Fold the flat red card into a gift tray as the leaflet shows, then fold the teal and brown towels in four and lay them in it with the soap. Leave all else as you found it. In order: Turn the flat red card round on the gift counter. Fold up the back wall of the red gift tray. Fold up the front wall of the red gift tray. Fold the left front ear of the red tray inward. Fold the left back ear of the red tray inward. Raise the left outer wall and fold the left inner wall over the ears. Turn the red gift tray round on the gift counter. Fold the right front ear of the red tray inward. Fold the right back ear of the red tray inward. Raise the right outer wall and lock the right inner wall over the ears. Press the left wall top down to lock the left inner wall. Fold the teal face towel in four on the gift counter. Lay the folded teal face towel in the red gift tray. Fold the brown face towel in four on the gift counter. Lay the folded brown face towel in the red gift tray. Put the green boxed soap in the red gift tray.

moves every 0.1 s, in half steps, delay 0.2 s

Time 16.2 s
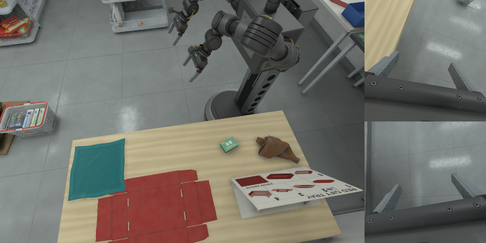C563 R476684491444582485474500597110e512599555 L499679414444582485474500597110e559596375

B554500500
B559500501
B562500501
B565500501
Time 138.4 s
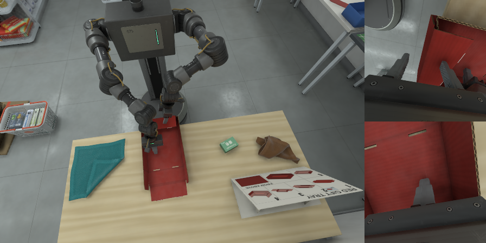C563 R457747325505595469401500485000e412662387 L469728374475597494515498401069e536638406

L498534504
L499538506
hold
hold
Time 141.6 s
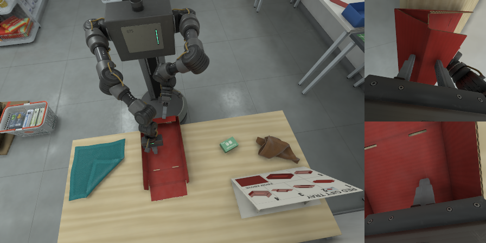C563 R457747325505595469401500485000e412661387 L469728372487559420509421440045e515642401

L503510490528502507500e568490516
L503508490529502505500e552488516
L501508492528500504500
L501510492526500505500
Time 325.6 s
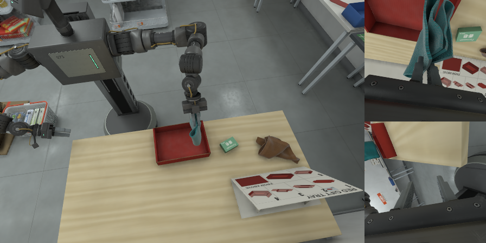C563 R332729350581558511443582492050e223664368 L515693343511583446599496515010e516641440

hold
hold
hold
hold
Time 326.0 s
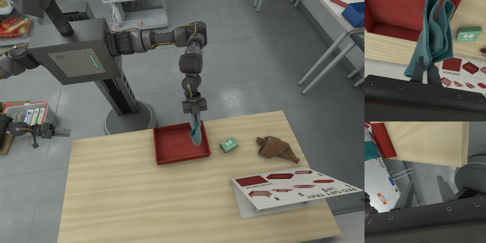C563 R332728350581558511443582492050e223664368 L515693343511583446599496515010e516641440

hold
hold
hold
hold
hold
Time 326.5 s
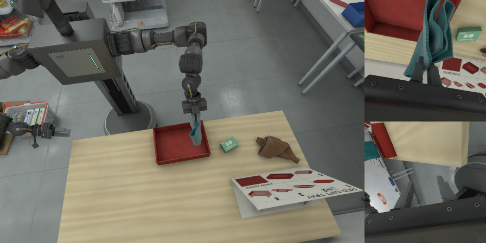C563 R332728350581558511443582492050e223664368 L514693343511583446599496515010e516641440

hold
L503502500
L504508499
L504512499
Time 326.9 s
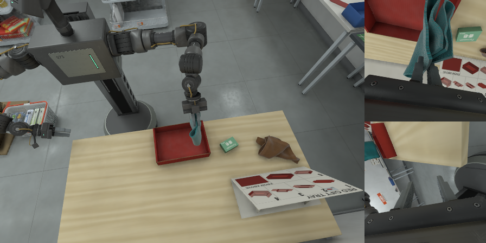C563 R332728350581558511443582492050e223664368 L515693343511583446599496515010e516641440

L503516498
L503520498
L505524496
L505526496
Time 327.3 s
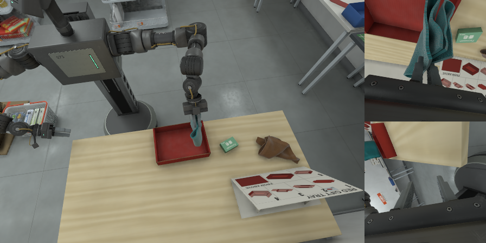C563 R332728350581558511443582492050e223664368 L515696343511583446599496515010e516642440

L504532499
L503536498
L502538499
L500538500499500498500
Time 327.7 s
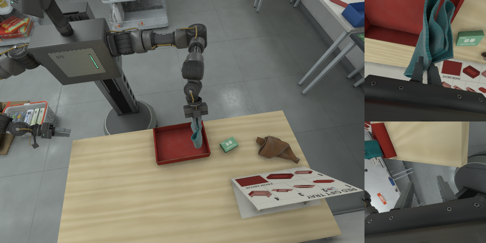C563 R332728350581558511443582492050e223664368 L516704342511583446599496515010e517645440

L496540501499500496500
L492542499501500492500
L490536497502500486500
L488530497502500483500e499508478
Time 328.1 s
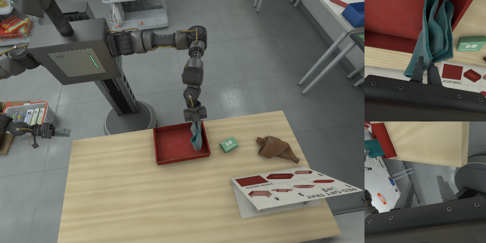C563 R332728351581558511443582492050e223664368 L516711342513583446599494515010e517647440

L485524497506502478500
L483520498511504474500
L483518498514504469500
L480520497516506468500
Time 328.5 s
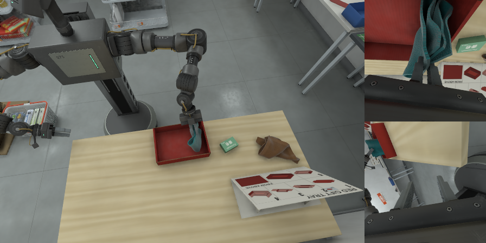C563 R332728351581558511443582492050e223664368 L513718341524582448597480513010e517648435

L479518496517508469500
L479518496518508474500
L479520499516506478500
L479522499515506481500
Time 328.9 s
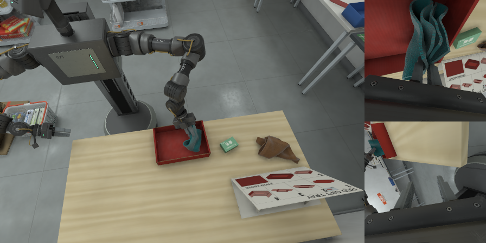C563 R332729350581558511443582492050e223664368 L509722340540580455591458505010e513644422

L475524497517508482500
L474524495518508484500
L475524497519506485500
L476524495519506488500e460486438
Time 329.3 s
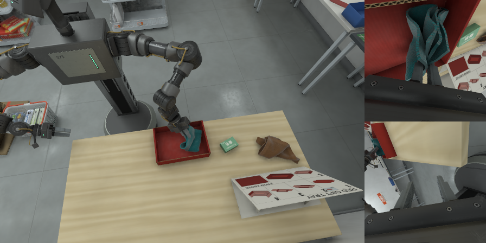C563 R332728351581558511443582492050e223664368 L504727340548579462584446495010e507642407

L475526497520508493500
L476524498520508497500
L479526499522508499500
L479524496522508499500
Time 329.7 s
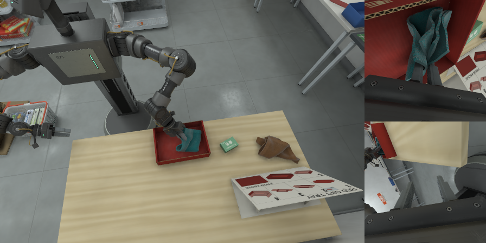C563 R332729350581558511443582492050e223665368 L498733339553580472579442481010e497641392

L482524496516506498500
L483522498510504500500
L487520500
L489516498
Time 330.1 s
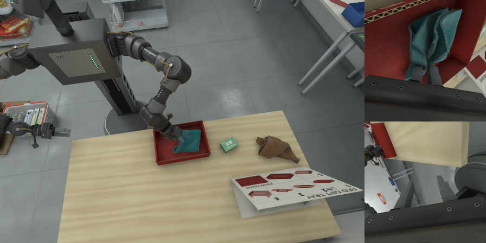C563 R332729350581558511443582492050e223664368 L495737338553582479577443471010e493643386

L492514499
L494512499
L496508501
L497506500
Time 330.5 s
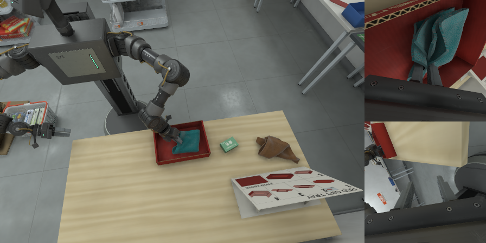C563 R332728351581558511443582492050e223664368 L492741338552583480577444470010e491645384

hold
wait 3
L500500500500502500522
hold
hold
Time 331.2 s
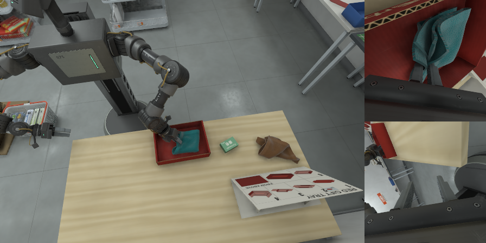C563 R332728350581558511443582492050e223665368 L492742338552583480577444470010e491646383

hold
hold
L497500500
L494500499
L488500497
